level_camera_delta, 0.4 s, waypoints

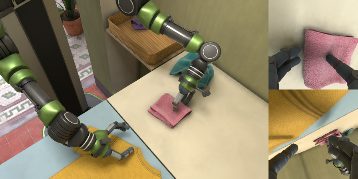R -28 731 333, 74 54 40, -28 -29 91, 60, tips 0 -39 146, 12 38 147, -12 38 147. L 188 745 495, -14 98 -14, -68 -20 -70, 49, tips 0 34 146, 12 -33 146, -12 -33 147. Base. Camera 776, 0 79 61, 100 0 0

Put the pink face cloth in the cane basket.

R500500500500500500501t500500500i500500500m500501500 L500509500500499500501t500500500i500500500m500500500 B500500500
